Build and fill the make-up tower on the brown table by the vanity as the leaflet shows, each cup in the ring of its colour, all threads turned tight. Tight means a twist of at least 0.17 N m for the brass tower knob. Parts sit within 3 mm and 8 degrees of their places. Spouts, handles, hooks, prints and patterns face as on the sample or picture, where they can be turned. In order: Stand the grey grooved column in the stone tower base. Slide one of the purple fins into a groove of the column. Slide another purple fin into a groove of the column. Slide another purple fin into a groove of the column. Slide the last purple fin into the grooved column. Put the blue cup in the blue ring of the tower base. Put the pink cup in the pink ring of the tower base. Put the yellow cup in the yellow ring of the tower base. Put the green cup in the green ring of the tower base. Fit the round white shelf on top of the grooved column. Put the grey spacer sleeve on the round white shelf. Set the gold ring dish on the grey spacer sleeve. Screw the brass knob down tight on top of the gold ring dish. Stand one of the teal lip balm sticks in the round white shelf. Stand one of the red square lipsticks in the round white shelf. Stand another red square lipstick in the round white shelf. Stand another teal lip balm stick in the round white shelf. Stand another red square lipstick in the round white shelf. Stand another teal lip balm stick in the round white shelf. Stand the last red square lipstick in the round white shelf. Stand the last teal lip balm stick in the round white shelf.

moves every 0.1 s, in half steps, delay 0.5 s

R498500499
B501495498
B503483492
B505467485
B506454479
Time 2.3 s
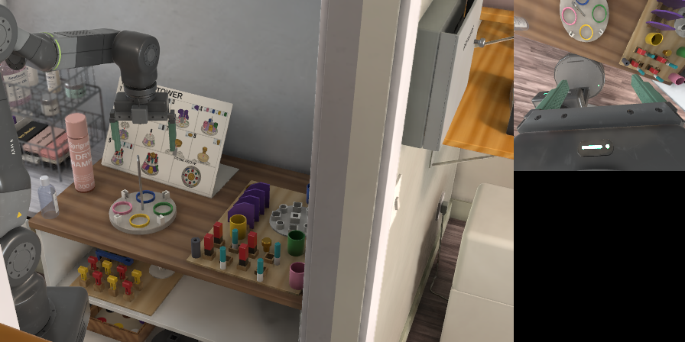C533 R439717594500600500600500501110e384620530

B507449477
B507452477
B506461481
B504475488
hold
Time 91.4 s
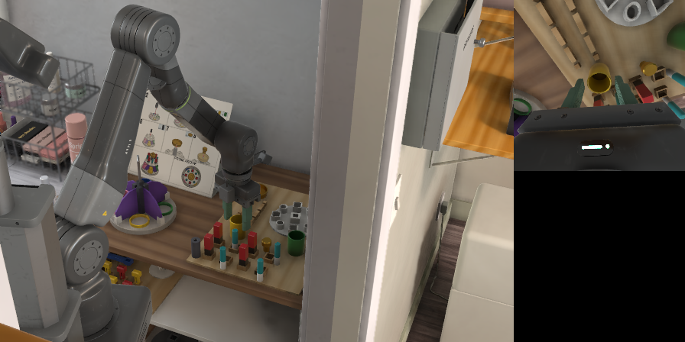C533 R489774603499600500571501430053e447640572

hold
hold
R498500499500500500496
hold
hold
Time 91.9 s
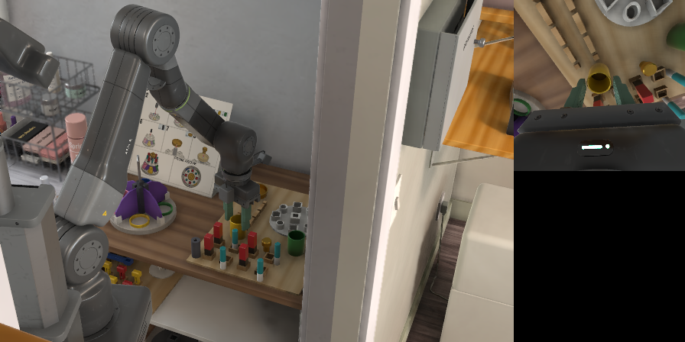C533 R489774603500600500571500430040e446639572

R499486497
R498468499
R494444500500498500500
R483428501500496500500
R460424505500488500500
R435428510500478500500
R418444510500472500500
R409460511500468500500
R404472516500466500500
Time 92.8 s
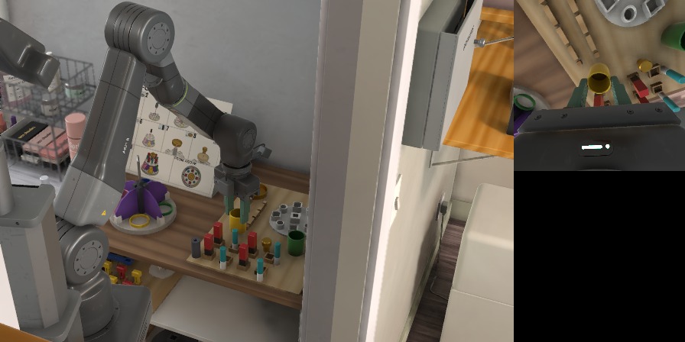C533 R489766603500600500572500431040e441634566

R399480516499464502500
R400486514499464502500
R400492514499466502500
R400500514499466502500
R402506515502466501500
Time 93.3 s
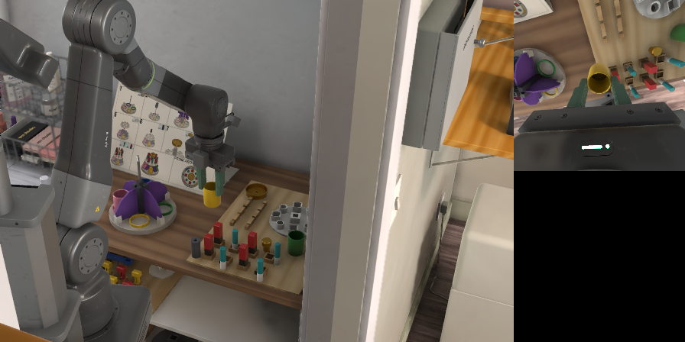C533 R471751606501600500585500447040e427627557

R413520513502468501500
R428532511499474502500
R457534509499484502500
R482530502
R494518498
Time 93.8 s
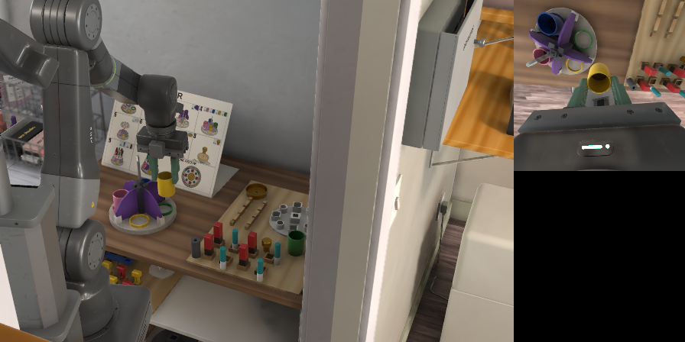C533 R444748610500600500598499479040e415624551

hold
hold
hold
hold
R502500501
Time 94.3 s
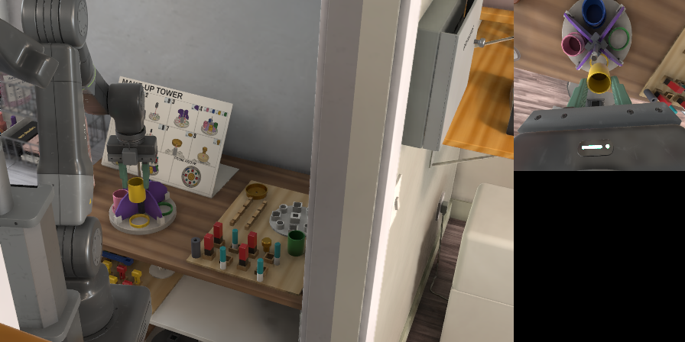C533 R428756613500600500600500498040e410625557

hold
R503500499
hold
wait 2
R498510499
R498526499
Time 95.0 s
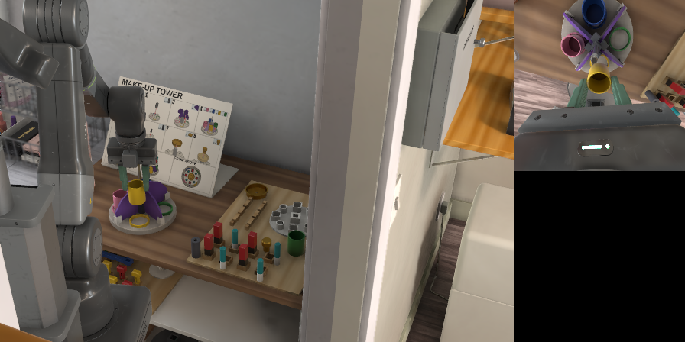C533 R428756613500600500600500498040e410626557

R501542498
R501550498
R501548498
R499538497
R498524499
R500514500
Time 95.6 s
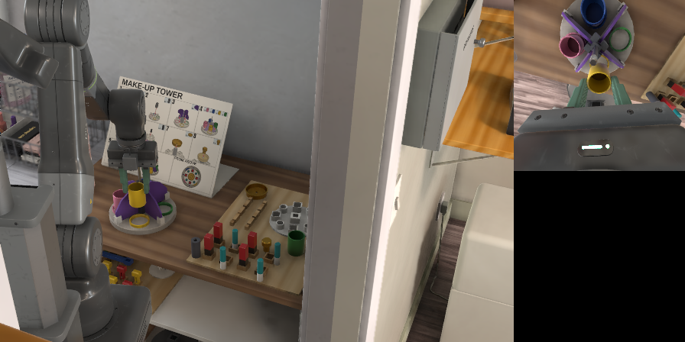C533 R428760613500600500600500498040e410627563

R501510498
R501508498
hold
hold
hold
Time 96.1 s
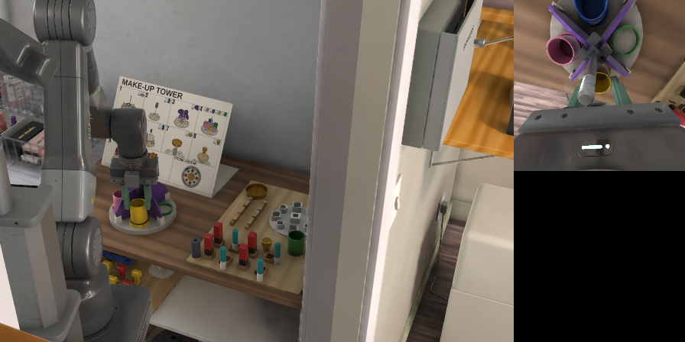C533 R428771613500600500600500498040e411632572

R498500499500500500510
R498500499502500501506
R501500498
R501500498500500500500
hold
hold
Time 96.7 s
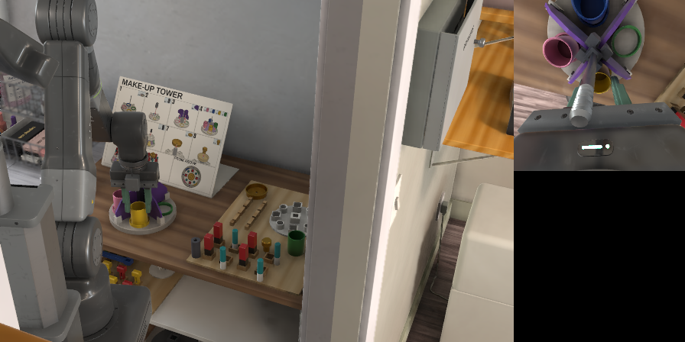C533 R428773613500600500600500498040e411632573

hold
hold
R501486498
R503474497
R512462496
R526454492500498500500
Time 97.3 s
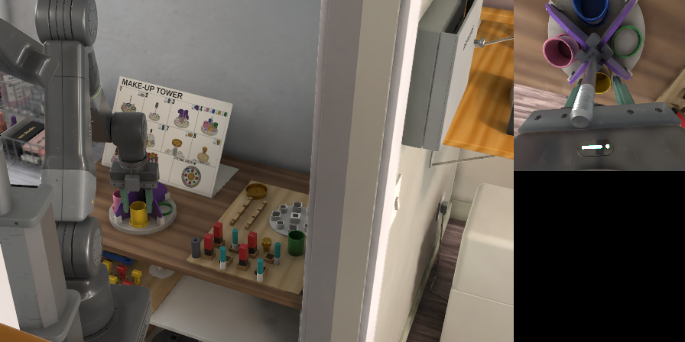C533 R428773613500600501600500498046e411632573

R553458486500494500500
R577466480500492500507
R591476476500492500500
R596484474501492498500
R598490474499492497500
R598494474498492499500
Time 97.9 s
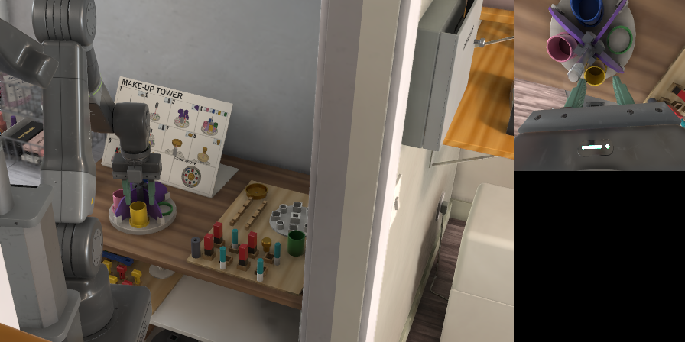C533 R431765612500600501600500499046e412629565

R598498474498492499500
R598500472501492498500
R598500474501492498500
R596500474499492497500
R596502474499492497500
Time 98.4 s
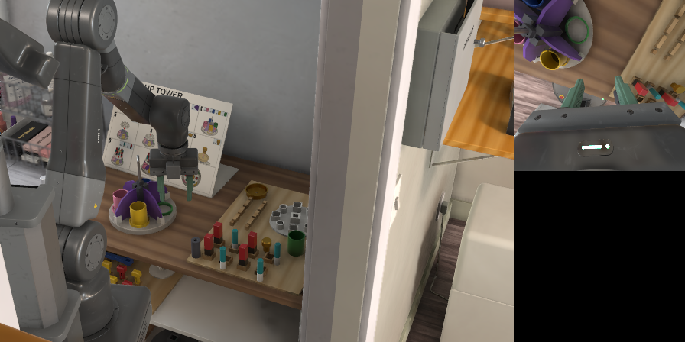C533 R458759605500600501600500507053e425627559

R598506474501492498500
R598508474500492500500
R595510475498492499500
R593514475499492497500
R591518476501492498500
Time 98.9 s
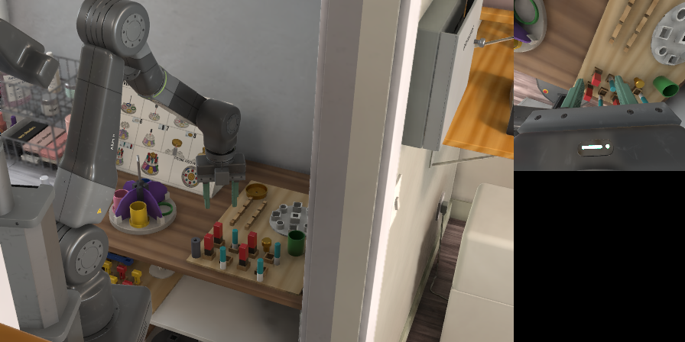C533 R485759598500600500599500515053e439631560

R580526477501492498500
R566534480501494498500
R540532488
R516526495498498499500
R504514499
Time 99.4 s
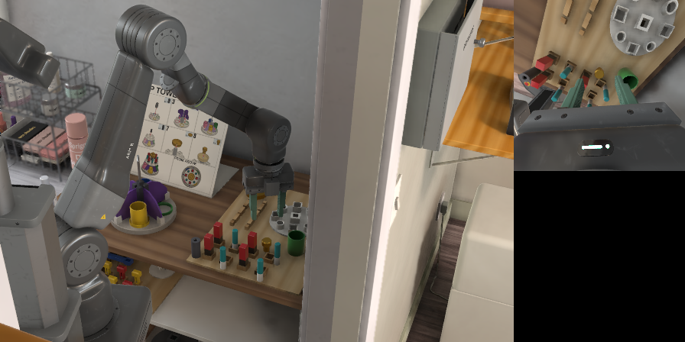C533 R512762591500600500597500523053e456639562

R500504500501500498500
hold
hold
hold
hold
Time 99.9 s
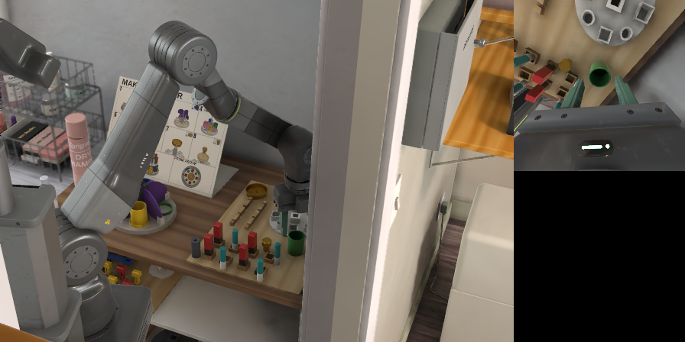C533 R525770588499600500596501527053e465645564

hold
R496498499
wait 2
R498498499
hold
R498502499
R498510499
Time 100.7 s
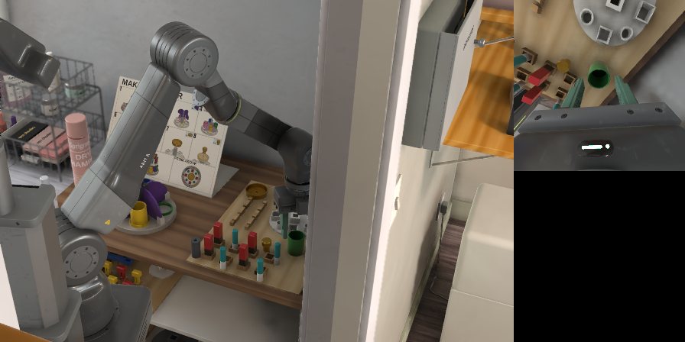C533 R525770588500600500596500527053e465645564

R498516499
R499518497
R499514497
R498506499
R498500499
R498498499500500500484
hold
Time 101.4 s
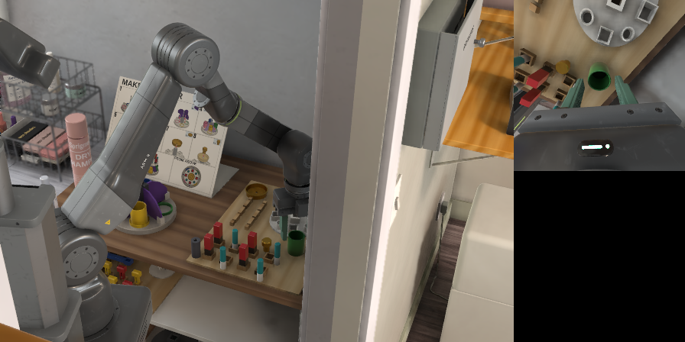C533 R525772588500600500596500527053e466646564

hold
hold
hold
hold
R499498497500500500496
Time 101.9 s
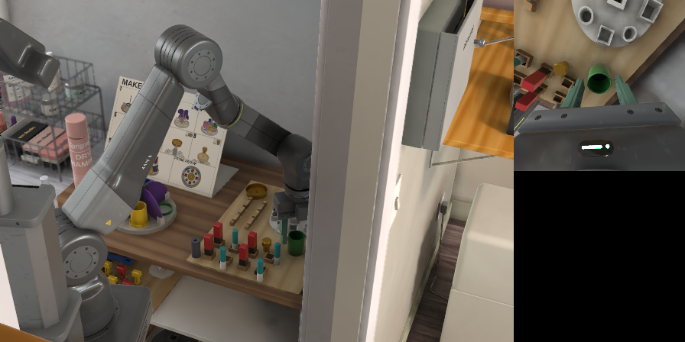C533 R525774588500600500596500527053e467647565

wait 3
R498486499
R496470501
R483452507500494500500
R466444514500486500500
R445446524500476500500
R428456532500468500500
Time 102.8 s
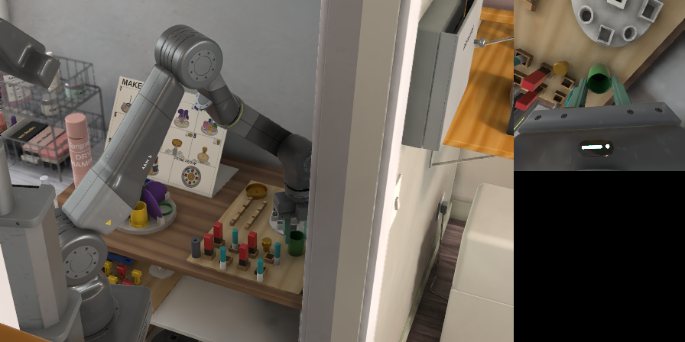C533 R525774588500600500596500527040e467647565

R420466536500464500500
R420472536500464500500
R420478536500466500500
R420482536501466503500
R420484536501464503500
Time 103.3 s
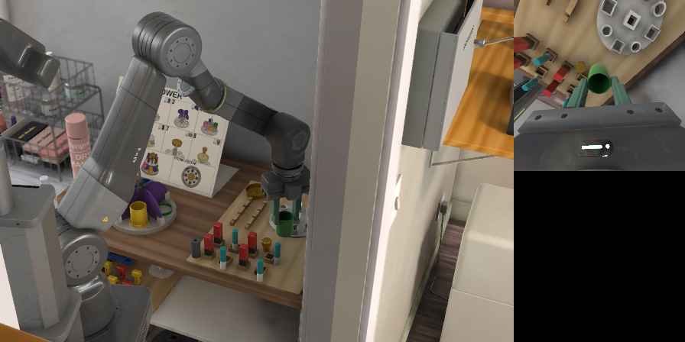C533 R514760593500600500590500543040e454638562

R420484536500464500500
R418486535500466500500
R418488535500466500500
R420490536502466501500
R421490534502466501500
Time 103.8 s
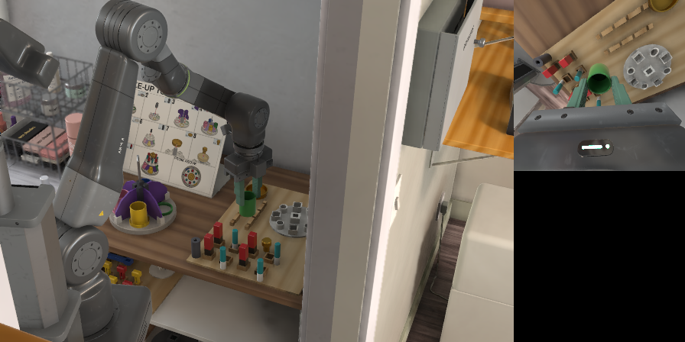C533 R494755602500600500573500568040e442633562

R421492534499464502500
R420494536499464502500
R422496537502466501500
R423500535502466501500
R426508532500468500500
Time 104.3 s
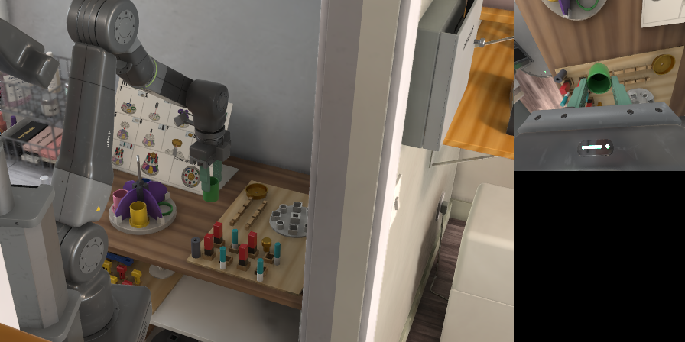C533 R472752613501600500546500589040e430629562

R435514529500472500500
R457520519499482502500
R478520507501490503500
R493514502502496501500
R498504499
